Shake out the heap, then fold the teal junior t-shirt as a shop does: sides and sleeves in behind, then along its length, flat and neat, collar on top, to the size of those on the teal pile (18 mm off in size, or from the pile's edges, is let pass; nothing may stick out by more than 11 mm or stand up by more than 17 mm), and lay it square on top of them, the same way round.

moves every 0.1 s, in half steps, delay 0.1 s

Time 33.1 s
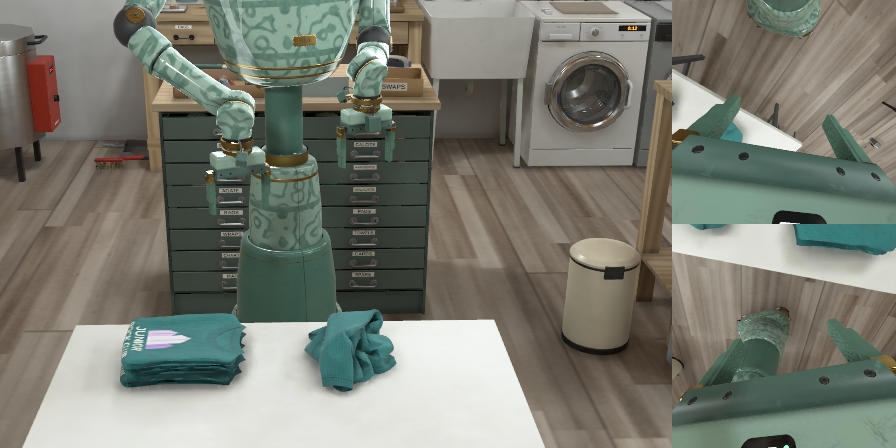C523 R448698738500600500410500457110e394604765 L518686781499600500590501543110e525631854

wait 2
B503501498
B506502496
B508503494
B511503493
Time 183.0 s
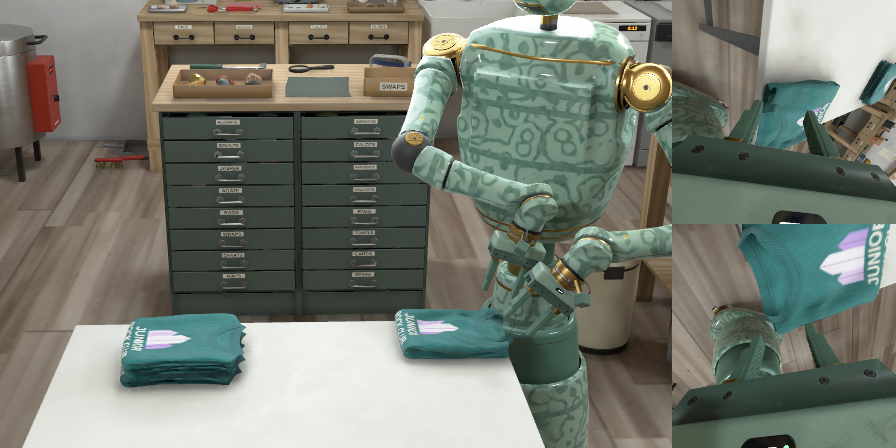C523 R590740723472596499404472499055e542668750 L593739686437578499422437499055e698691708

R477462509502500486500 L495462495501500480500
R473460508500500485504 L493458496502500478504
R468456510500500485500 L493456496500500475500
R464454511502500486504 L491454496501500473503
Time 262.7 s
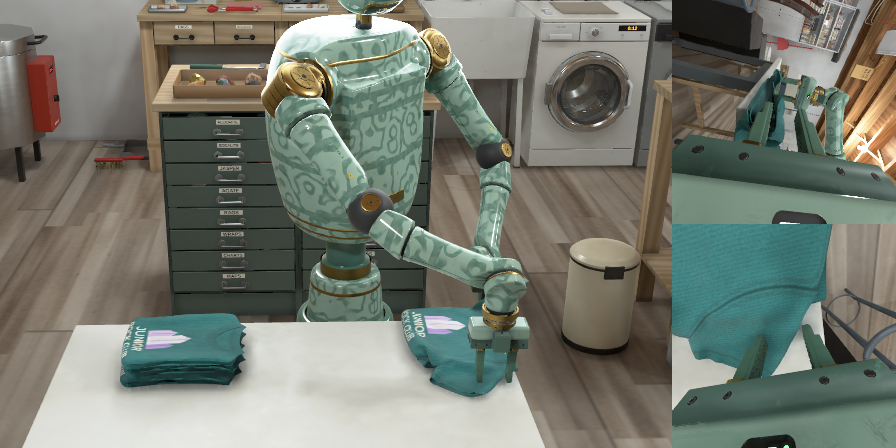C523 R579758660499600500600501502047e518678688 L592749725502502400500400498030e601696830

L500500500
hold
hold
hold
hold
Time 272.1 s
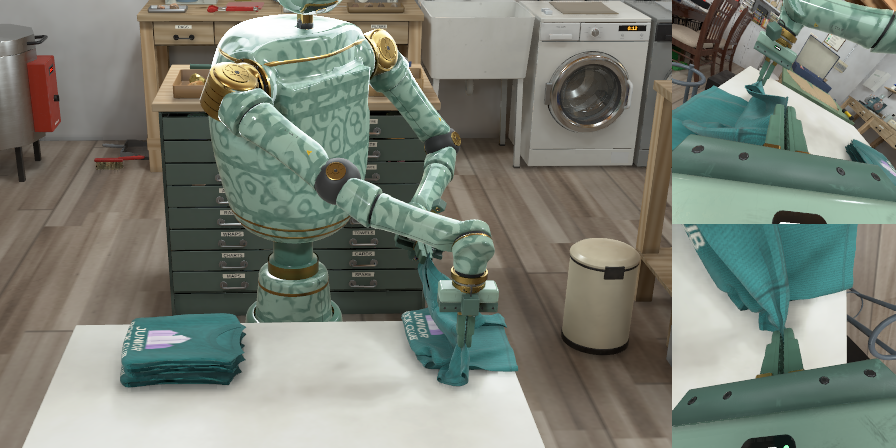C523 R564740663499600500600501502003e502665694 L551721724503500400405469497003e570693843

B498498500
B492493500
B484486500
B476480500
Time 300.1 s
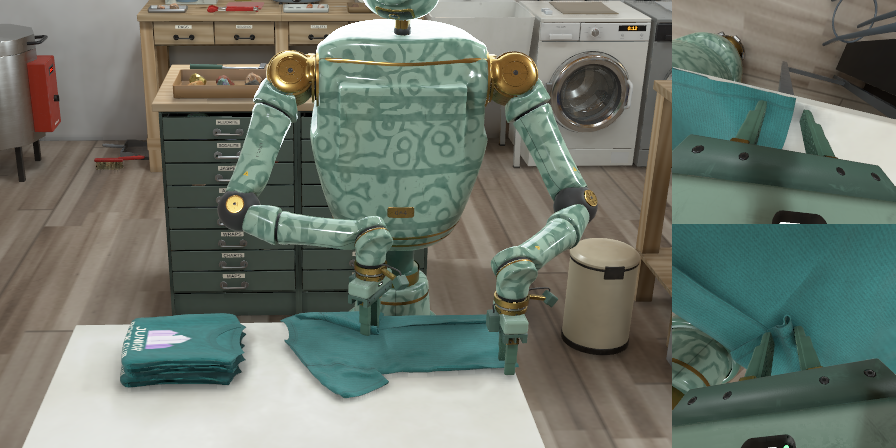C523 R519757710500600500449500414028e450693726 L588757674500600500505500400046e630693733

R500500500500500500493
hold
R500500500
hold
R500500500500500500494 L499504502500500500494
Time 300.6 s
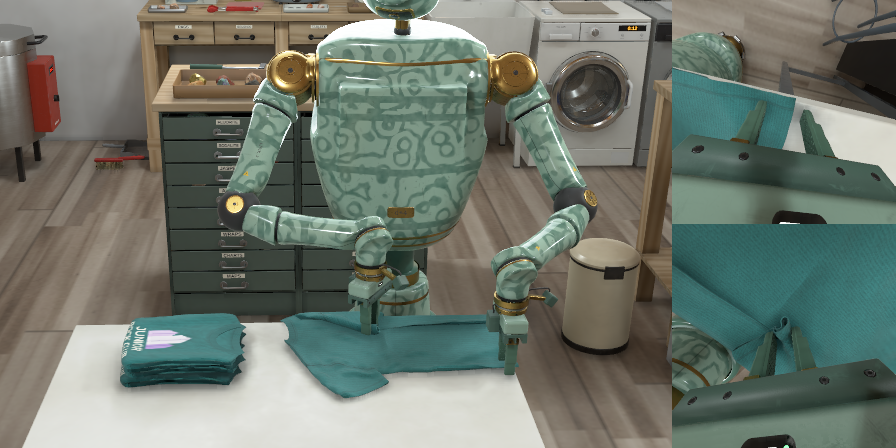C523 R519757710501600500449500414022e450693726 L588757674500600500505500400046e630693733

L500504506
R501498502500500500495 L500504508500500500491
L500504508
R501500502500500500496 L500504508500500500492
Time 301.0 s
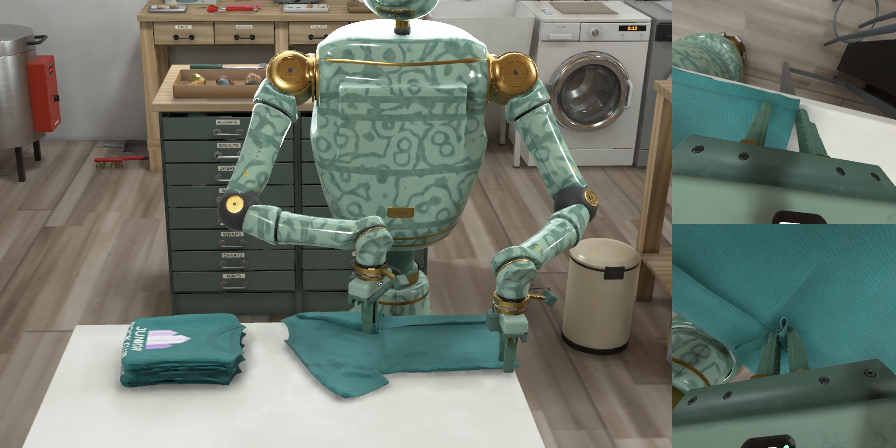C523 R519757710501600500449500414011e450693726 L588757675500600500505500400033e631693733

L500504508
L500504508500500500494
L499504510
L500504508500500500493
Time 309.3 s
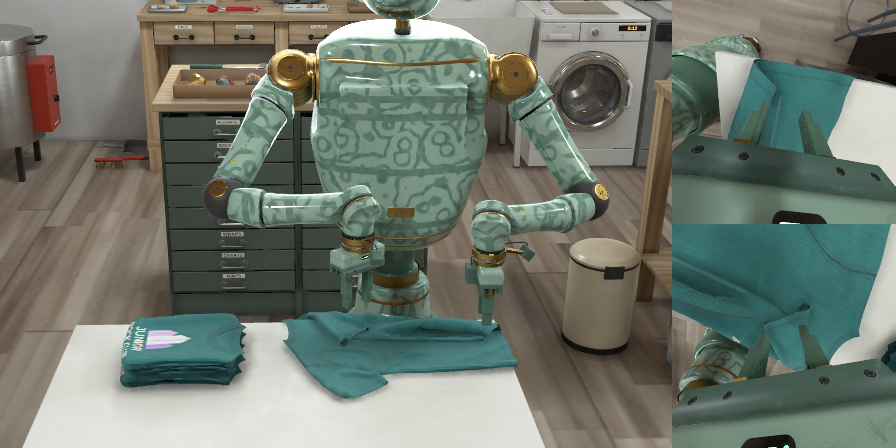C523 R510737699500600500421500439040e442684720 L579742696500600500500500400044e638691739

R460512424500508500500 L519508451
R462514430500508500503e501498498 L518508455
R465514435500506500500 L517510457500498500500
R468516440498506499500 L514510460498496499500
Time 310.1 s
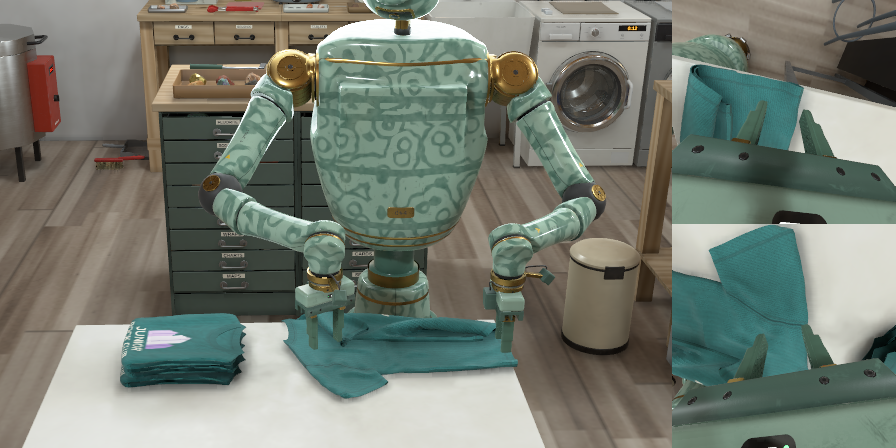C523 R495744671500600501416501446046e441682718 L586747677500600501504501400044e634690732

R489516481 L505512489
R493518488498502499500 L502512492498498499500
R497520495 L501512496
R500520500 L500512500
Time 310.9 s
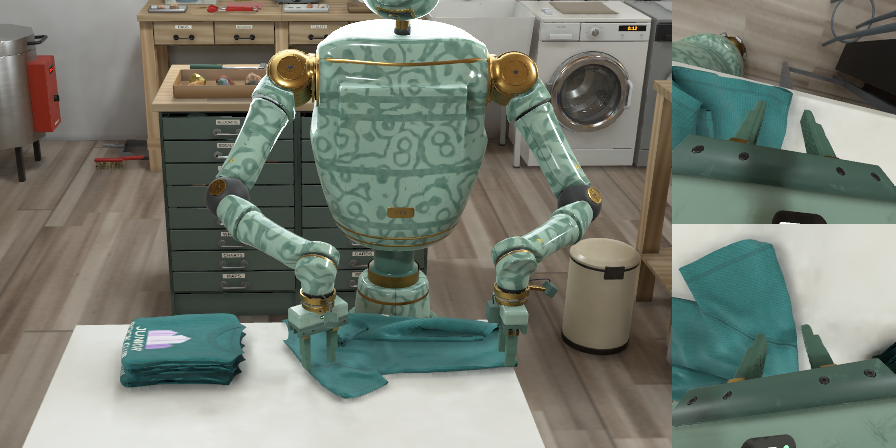C523 R492752666500600500415501448046e445684718 L587752674500600500505500400047e632691731

R499514502
R499504502
hold
hold
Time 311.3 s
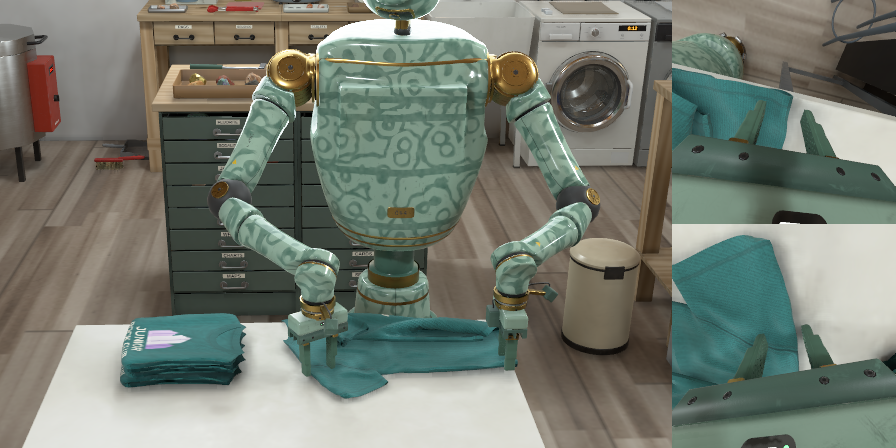C523 R492755666500600500415501447046e446685719 L587754674500600500505500400047e631691732

R499506498 L499506502
R495514497 L499514502
R494516498 L498516501
R494514498 L498512499
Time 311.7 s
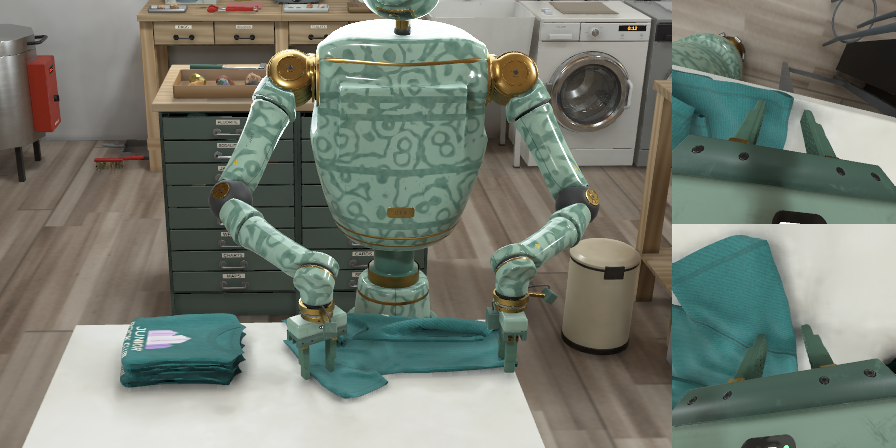C523 R491758665501600500415501447046e447685719 L587757674500600500505500400047e631692732

R496510499 L500508500
R496508499
L500504500
R496508501499500502494 L500504500500500500493
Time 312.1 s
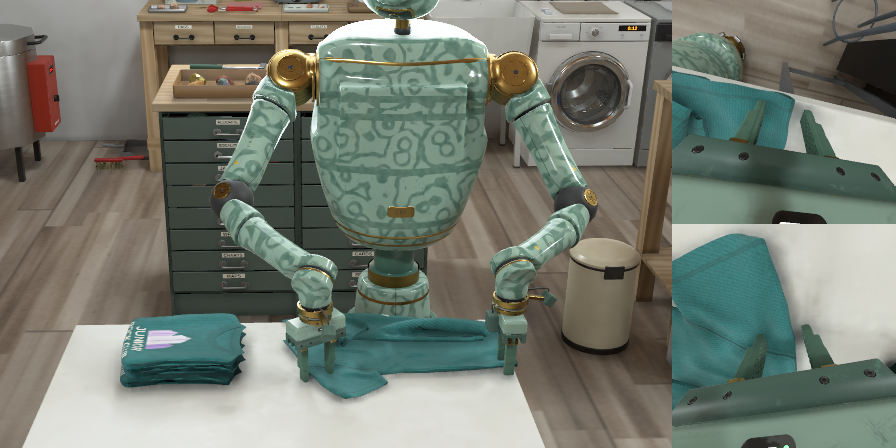C523 R491758665501600500415501447047e447685719 L587757674500600500505500400047e630692732

R498508501 L499504504
R501508502499500504493 L500504506500500500487
R503508505 L500504508
R503508505499500502490 L500504506500500500492
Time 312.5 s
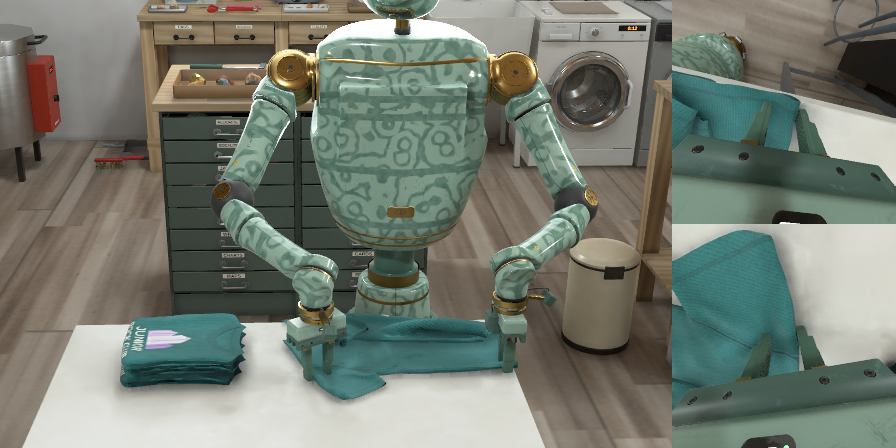C523 R491758665501600500415501447034e447686719 L587757675500600500505500400033e630692732

R504508507 L500504508e497508510
R503508505501500502495 L500504508500500500494
R504508507 L500504508
R505508505499500502493 L500504508501500498493
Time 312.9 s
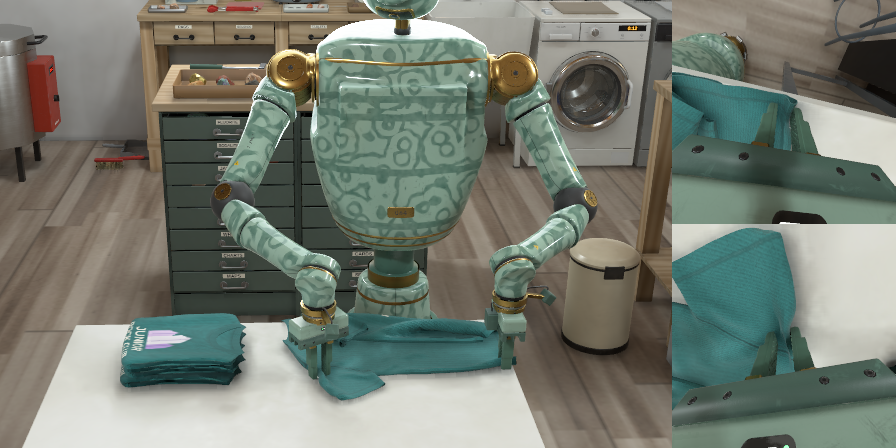C523 R492758666500600500415501447019e447686719 L587757676500600500505500400019e631693734

R506508508 L499504510
R504508507500500500495 L500504508500500500496
R506510508 L500504508
R505510505 L500504508500500500503
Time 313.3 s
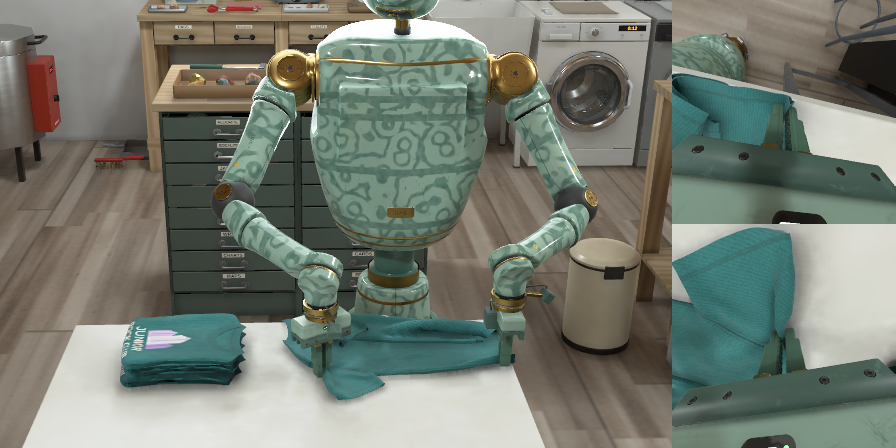C523 R493758667501600500415500447007e447686719 L587757677500600500505500400006e631693734

R505508505
hold
hold
L501504502500500500495
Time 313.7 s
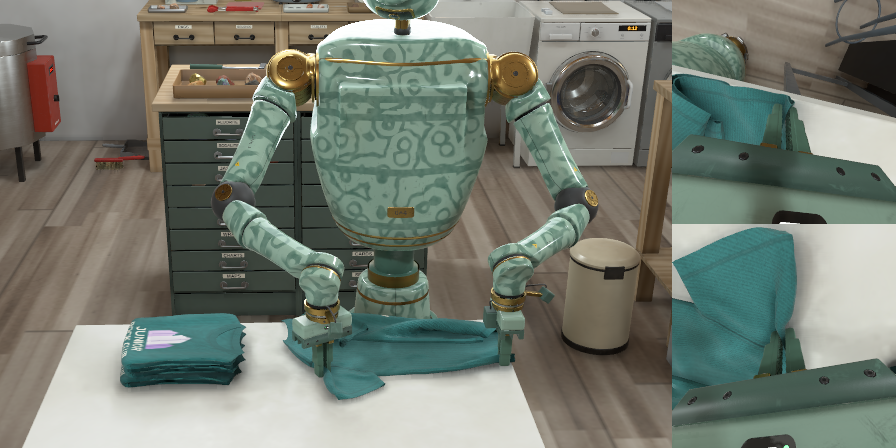C523 R494758667500600500415500447006e448686719 L587757678500600500505500400007e632693735

R503510505 L501504504
hold
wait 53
R504504501 L502498499
R504500499 L503494495
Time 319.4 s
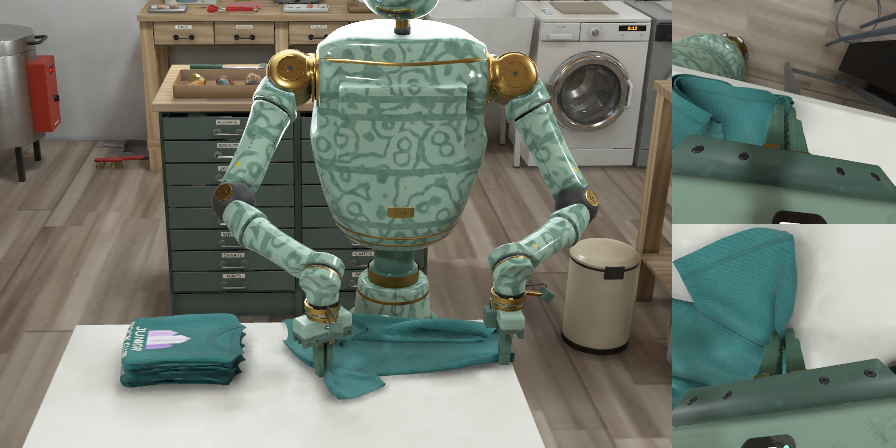C523 R494758667500600500415500447006e448686719 L587757678500600500505500400003e632693735

R505496495 L504492493
R504494493 L504492493
R504496491500500500495 L504496491
R505498489 L505498489
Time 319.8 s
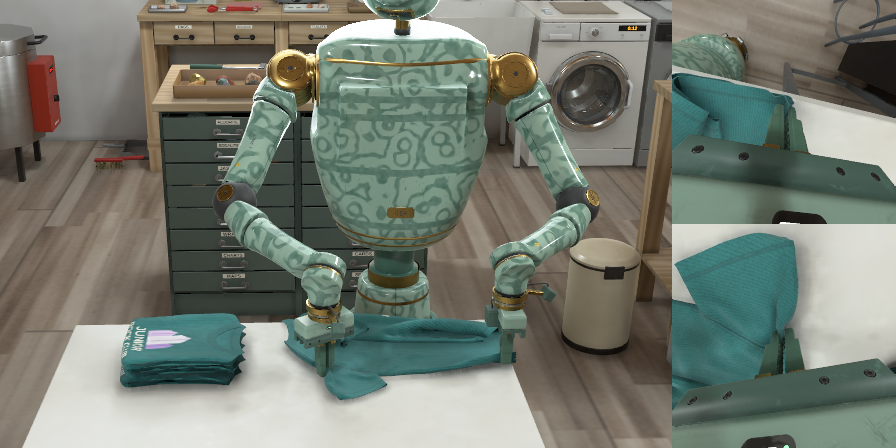C523 R495757666500600500415500447005e449686718 L587756677500600500505500400003e632693734

R507498489 L505500489
R507498489 L507500487
R507500489 L507500487
R507500487 L507498487
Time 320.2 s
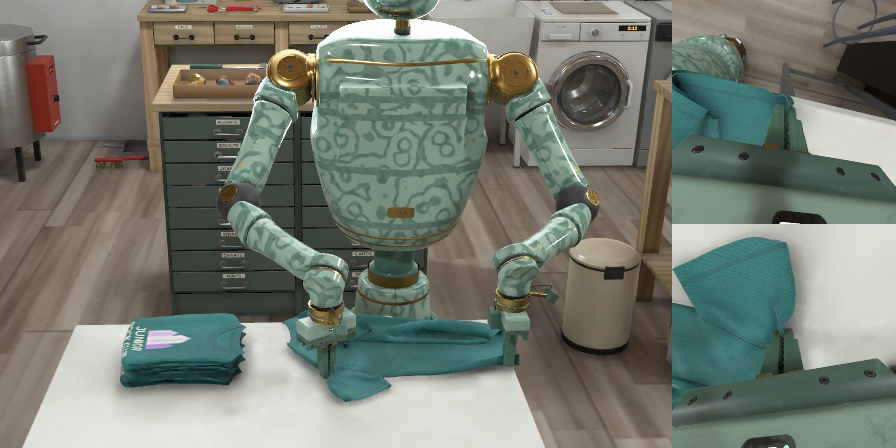C523 R496757664500600500415500447003e451686717 L589756675500600500505500400003e631692733

R507500487 L510500486
R509498488 L510500486
R510500486 L510500484
R510500486 L510498484
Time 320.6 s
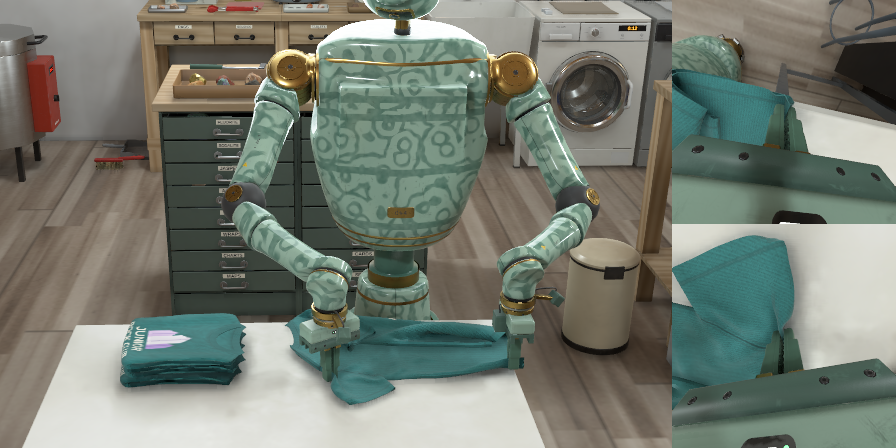C523 R498757660500600500415500447003e455685714 L591756671500600500505500400003e631691731

R512500487 L511498482
R510498484 L511500482
R513498483 L511500482
R513498483 L513498481
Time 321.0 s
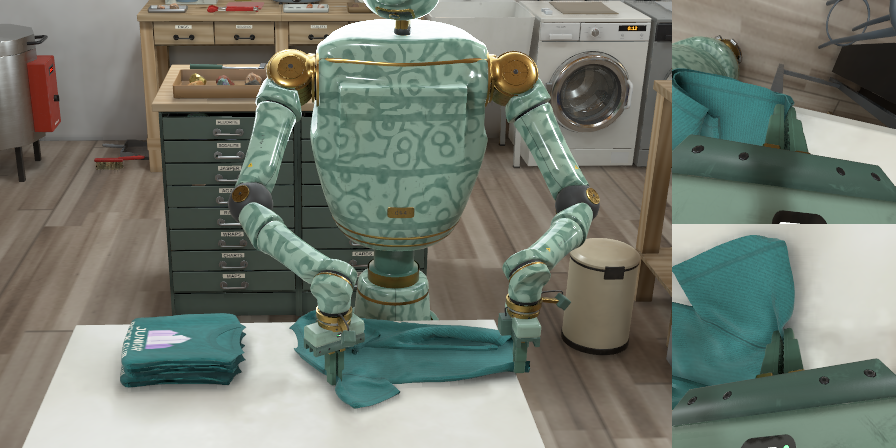C523 R500757658500600500415500447003e458684713 L593756668500600500505500400003e630691729

R513500483 L515498481
R512500485 L513500481
R507500489 L507500487
hold
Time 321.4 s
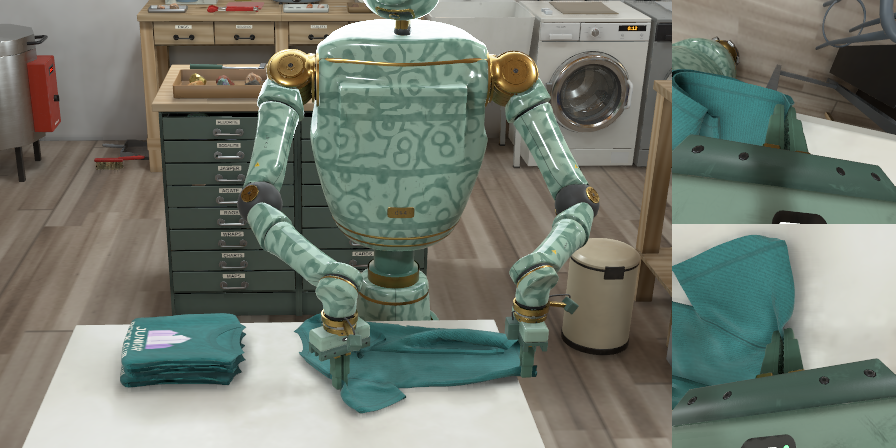C523 R503757654500600500415501447003e463683710 L596756664500600500505500400003e629689727

hold
R499498502
hold
hold
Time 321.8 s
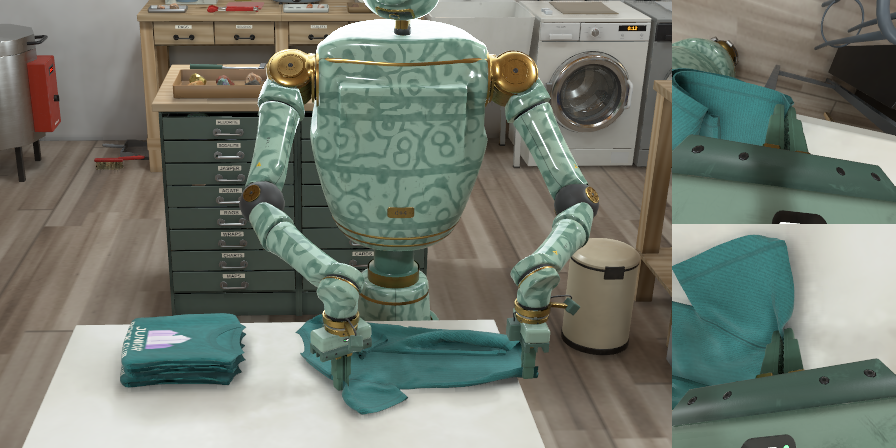C523 R503757653500600500415500447003e463683710 L596756663500600500505500400003e629689727

hold
R493502496500500500511 L502500494500500500511
R487502493499500502525 L502502486500500500525
R486502490 L500502484
R487502493500502500514 L502502486500500500514
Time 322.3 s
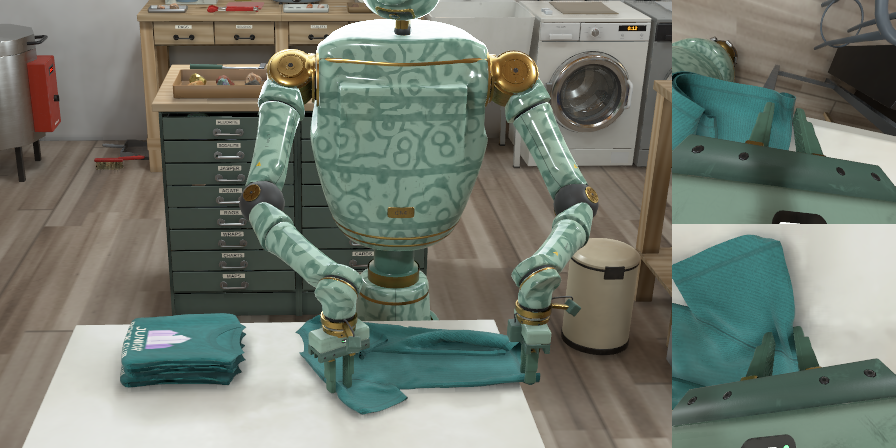C523 R502758652500600500415500447028e463683710 L596756662500600500505500400028e628689726

R489500495 L503500488
R491498496500500500500 L501498490
R493492496 L498492491
R495486497 L498486491
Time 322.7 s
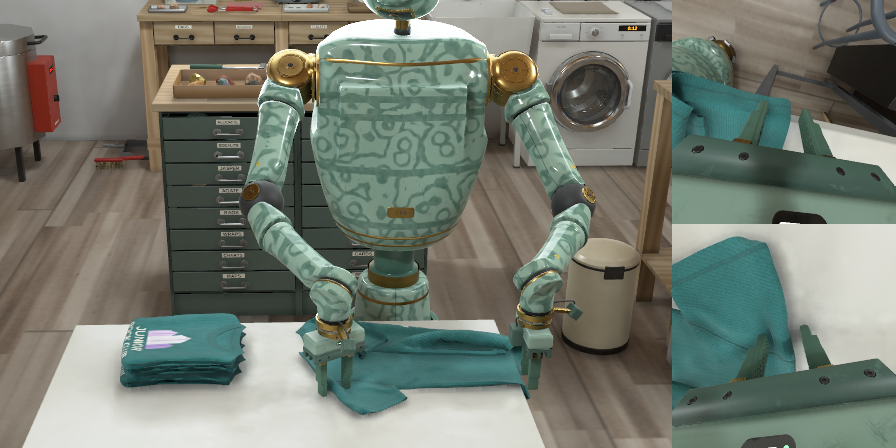C523 R499758651500600500415500448042e463682709 L596756659500600501505500400042e626688723

R496476499 L500476494
R498470499 L499470496500500500503
R498468499 L499472498
R498472499 L500476500
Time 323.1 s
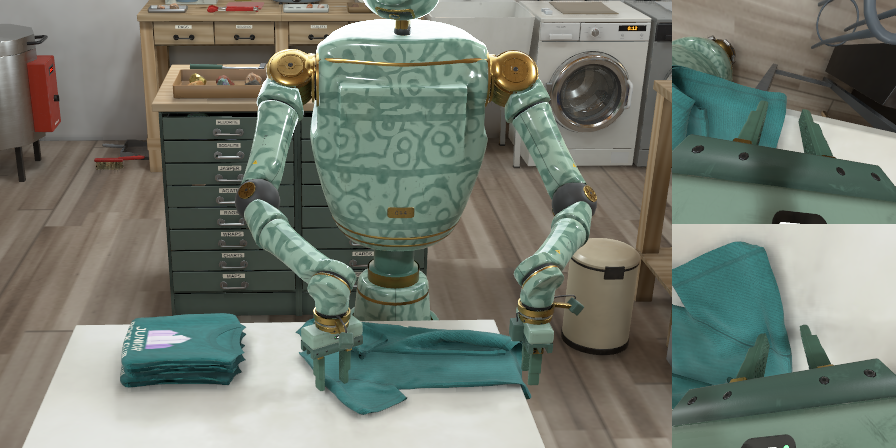C523 R499753650500600500415500448042e461681709 L596752657500600500505500400045e627687722

R501478502 L499480502
R504482509 L497486505500500500497
R508484517500498500500 L493488511
R511486521 L492490516
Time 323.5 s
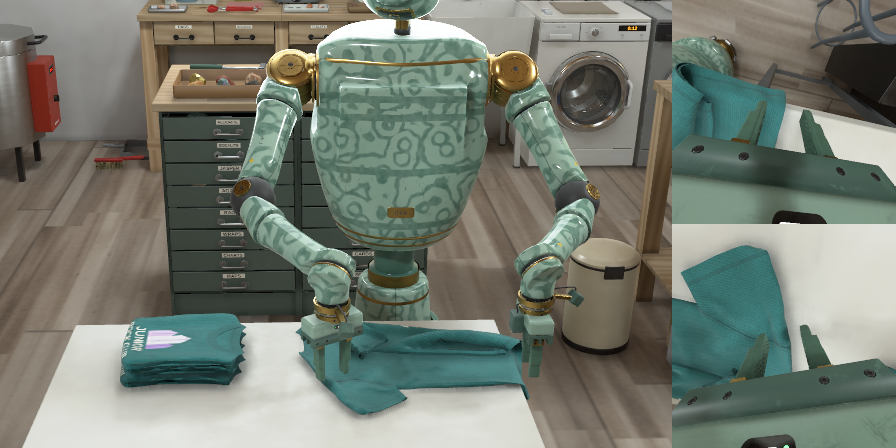C523 R499748651500600500415500448042e458680709 L595748658500600500505500400042e629686723

R515486529500498500500 L490490522500502500500
R518486536500496500500 L489490528500502500497
R522486541500496500500 L487490534500502500500
R525486548500496500497 L486492538500504500500
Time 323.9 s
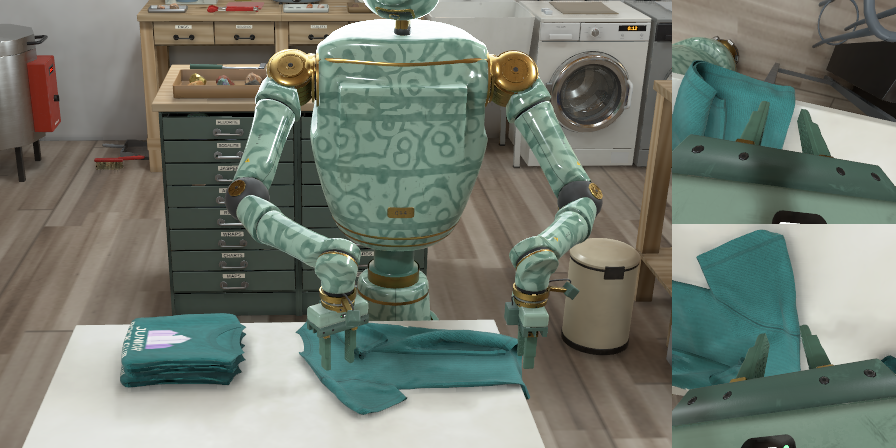C523 R502745657500600500416500446042e455681711 L594746662500600500504500400039e631687725

R530488553502494501497 L483494543
R533490558502494501500 L482494547502502501500
R535490563500494500500 L479494550502504501500
R536492569500494500500 L480494553500504500497
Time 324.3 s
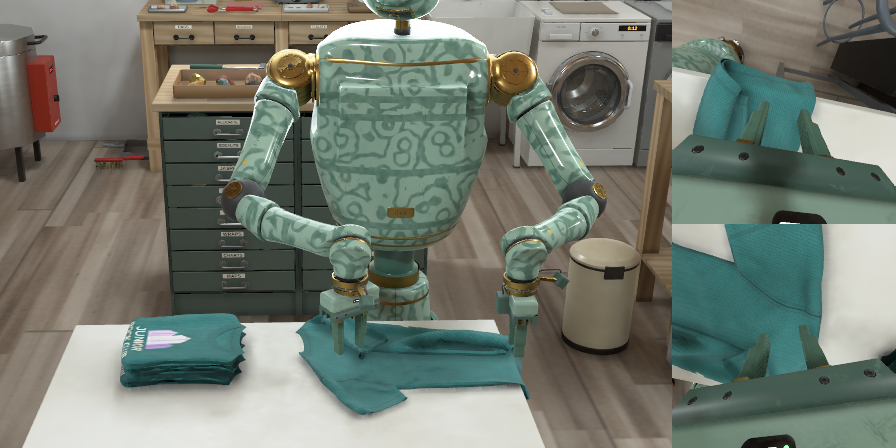C523 R508743667500600500418500443039e453683713 L590744671500600500502500400039e634688729

R539492574502494501500 L479496559500504500500
R544494577502492501500 L479498557
R547496582500492500500 L487500536502502501500
R543498579500492500500 L495500513
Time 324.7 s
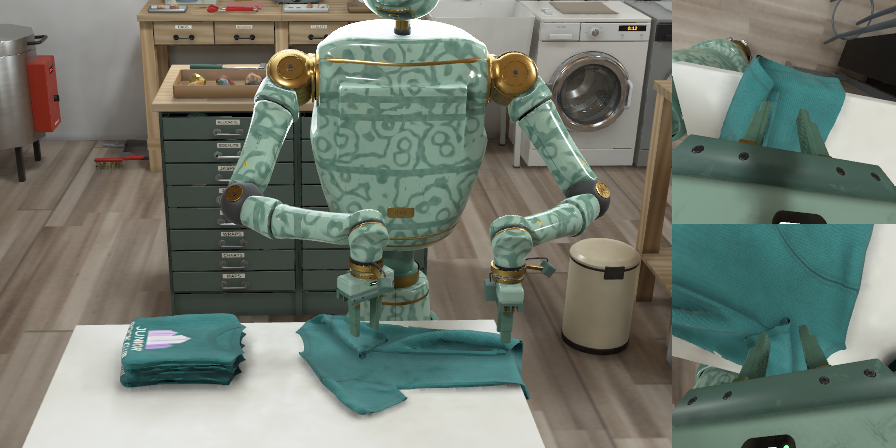C523 R516741683499600500421500439039e453685715 L586744682500600499500499400036e637689734

R528498551
hold
hold
hold
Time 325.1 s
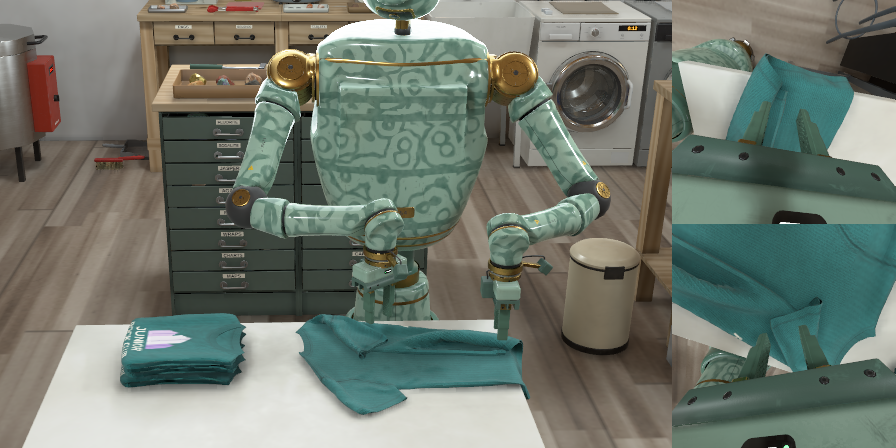C523 R523741694499600500423499436039e455688717 L585744684500600500499500400036e638689735

hold
R499508504500498500500 L498508499500500500494
R500516506500496500497 L497518497500500500489
R500518508500494500500 L497522497
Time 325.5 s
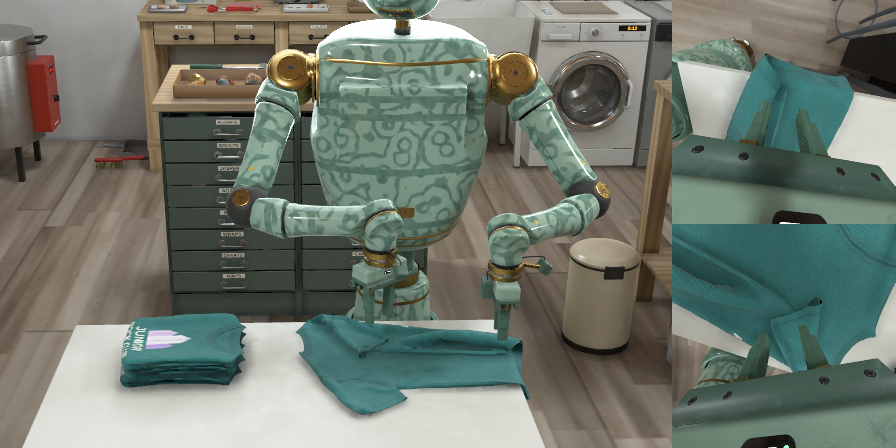C523 R523742694500600500423500436039e455688717 L585744684500600500499500400030e637690735

R498516506500494500500 L497520497498500499494
R498516506501494498500 L499518498
R498516506501494498500 L499518498500500500495
R498514506 L501518498e490510508
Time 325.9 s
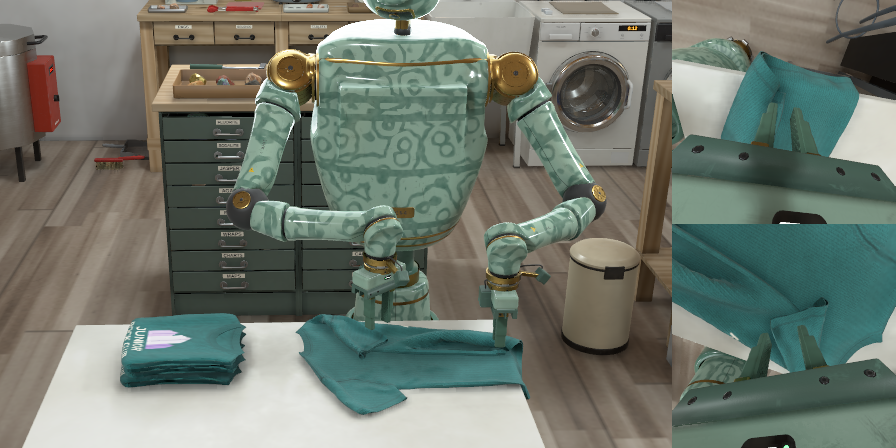C523 R523746695500600500426500433036e455689719 L584749683500600500499500400019e635691735

R500514506500496500500 L500516500
R501514504 L500516500
R499512504500498500500 L500516500
R499512504500498500500 L500514500
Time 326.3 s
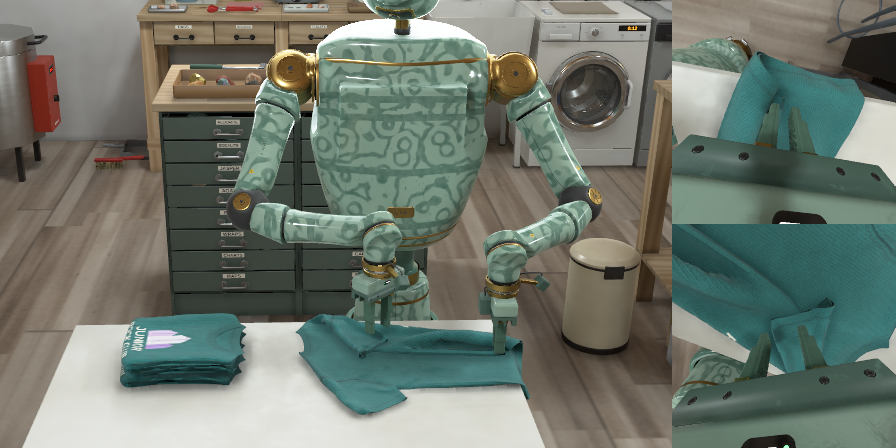C523 R523749696500600500428500430036e455691720 L584753682500600500499500400014e633693736

R499512502 L499512502498500499505
R501510502
R499510502 L499502504500500500509
R500510500 L500500508
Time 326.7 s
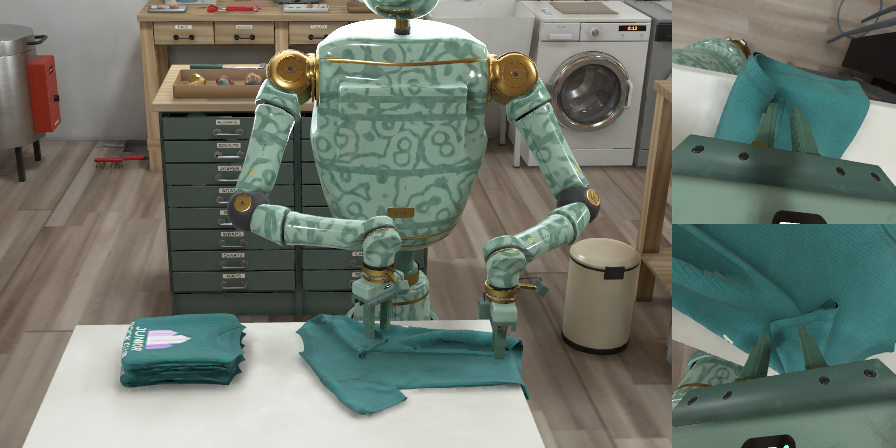C523 R522751697500600500429500430036e456691721 L585755683501600500499500400019e633693737

R500510500 L499500510500500500506
R500508500 L500500508
R500506500 L500502506
R500506500
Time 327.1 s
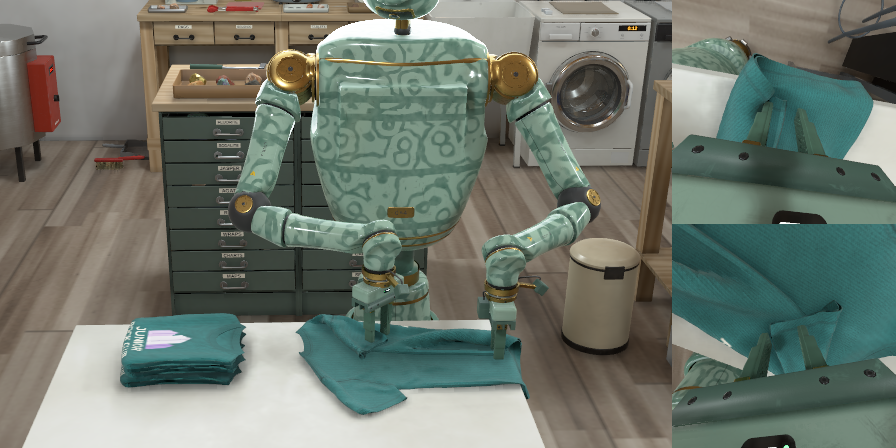C523 R522754697500600500429500430036e456692722 L584755684500600500499500400030e634694738

R499508502 L499502502
R499508502 L500502500
L500504500
R500502500
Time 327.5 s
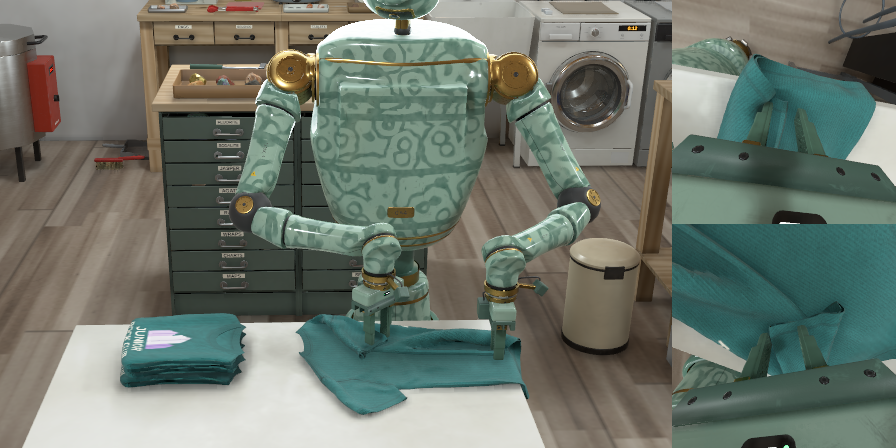C523 R522755697500600500429500430036e456692722 L584756684501600500499500400030e634694738

hold
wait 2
R499500502
R500502500
R500504500
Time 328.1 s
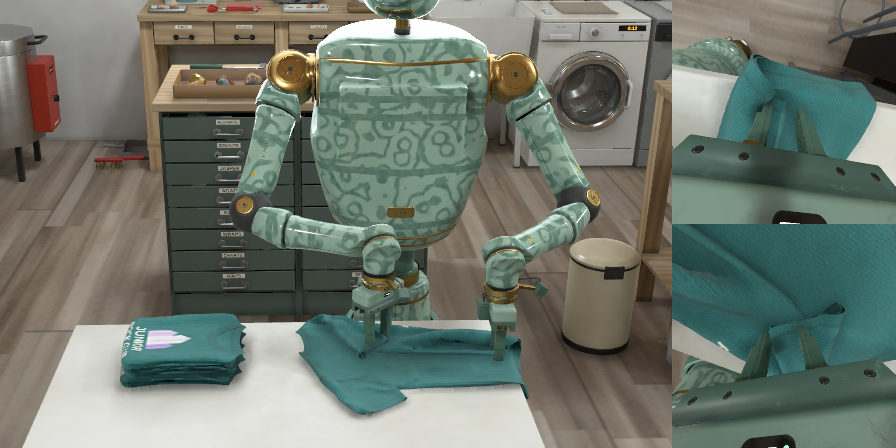C523 R523756697500600500429500430036e456693722 L584756684500600500499500400030e633694738

R500502500500500500492 L499500502500500500495
R498500499
R497500497500500500495 L501500504500500500493
R497500497 L501500504
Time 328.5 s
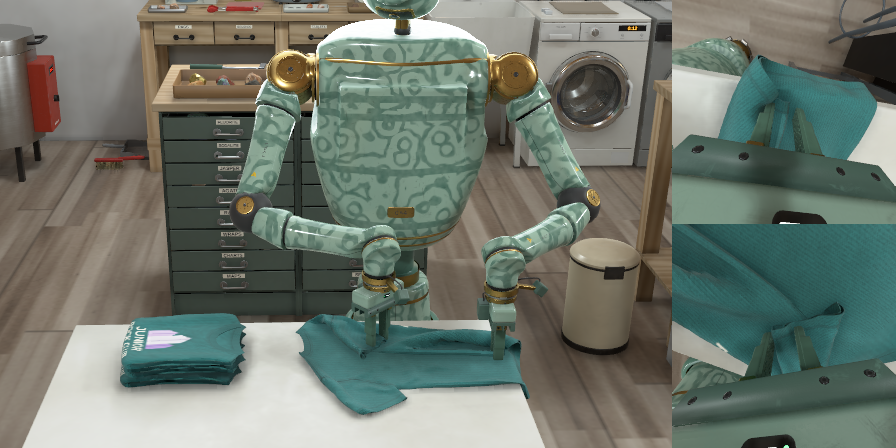C523 R522756696500600500429500430028e456693722 L584756685500600500499500400025e633694738

R497498497500500500494 L500500506500500500493
R497498497
R497500497500500500493 L500498506500500500496
R495500497 L500498506
